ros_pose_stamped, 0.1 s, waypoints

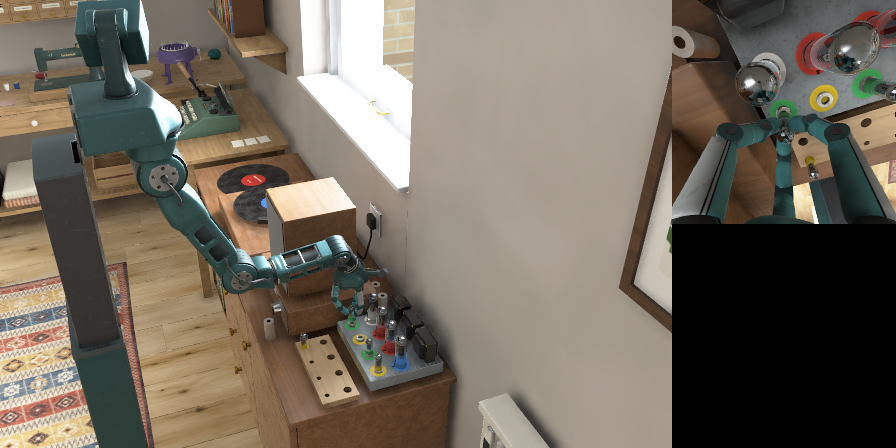R 555 39 87, 0 -5 -100, -79 -61 3, 13, tips 0 -14 152, 14 8 152, -13 7 152. Base. Camera -38 -1359 1295, 31 79 -52, 92 -38 -2
pose: {position: {x: 0.5547, y: 0.0390, z: 0.0871}, orientation: {x: 0.897, y: -0.441, z: 0.009, w: 0.022}}
gripper: {position: 0.0134}
thumb: {thumb_x: 0.0000, thumb_y: -0.0138, thumb_z: 0.1516}
index: {index_x: 0.0143, index_y: 0.0083, index_z: 0.1523}
middle: {middle_x: -0.0127, middle_y: 0.0073, middle_z: 0.1520}
base: {forward: 0.0000, left: 0.0000, turn_left: 0.000}

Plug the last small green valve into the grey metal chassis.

pose: {position: {x: 0.5551, y: 0.0390, z: 0.0776}, orientation: {x: 0.897, y: -0.441, z: 0.006, w: 0.020}}
gripper: {position: 0.0240}
thumb: {thumb_x: 0.0000, thumb_y: 0.0130, thumb_z: 0.1347}
index: {index_x: -0.0200, index_y: -0.0113, index_z: 0.1241}
middle: {middle_x: 0.0203, middle_y: -0.0117, middle_z: 0.1241}
